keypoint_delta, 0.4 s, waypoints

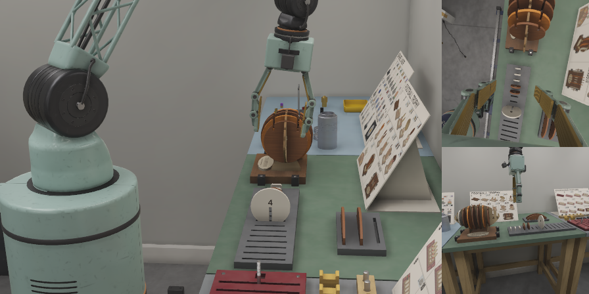R 142 497 1782, -12 99 3, 98 13 -14, 112. Base. Camera 700, -1 29 96, 100 3 0

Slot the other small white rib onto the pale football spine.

R476545363497498497496502496 B500500500
